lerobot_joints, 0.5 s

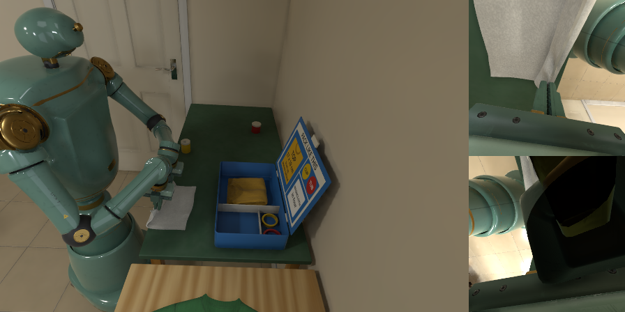R joints 27 17 -43 110 150 156 78, 343 -99 841, -15 4 -99, 99 0 -15, 3. L joints 43 12 -66 98 156 155 91, 351 68 828, -13 22 -97, -99 2 14, 4. Torso joints 358. Base. Camera 615 -762 1597, 2 80 -59, 100 2 5
{"right_j1.pos": 27.0, "right_j2.pos": 16.5, "right_j3.pos": -43.2, "right_j4.pos": 110.0, "right_j5.pos": 150.4, "right_j6.pos": 155.8, "right_j7.pos": 77.8, "right_grip.pos": 2, "left_j1.pos": 43.1, "left_j2.pos": 12.4, "left_j3.pos": -65.9, "left_j4.pos": 97.6, "left_j5.pos": 155.6, "left_j6.pos": 155.1, "left_j7.pos": 90.9, "left_grip.pos": 3, "t1.pos": 357.7, "forward.pos": 0.0, "left.pos": 0.0, "turn_left.pos": 0.0}

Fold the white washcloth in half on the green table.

{"right_j1.pos": 38.0, "right_j2.pos": 11.7, "right_j3.pos": -41.0, "right_j4.pos": 87.3, "right_j5.pos": 157.4, "right_j6.pos": 157.5, "right_j7.pos": 68.4, "right_grip.pos": 0, "left_j1.pos": 51.1, "left_j2.pos": 3.8, "left_j3.pos": -62.4, "left_j4.pos": 71.9, "left_j5.pos": 160.0, "left_j6.pos": 155.1, "left_j7.pos": 76.0, "left_grip.pos": 3, "t1.pos": 357.0, "forward.pos": -0.2, "left.pos": 0.0, "turn_left.pos": 0.0}
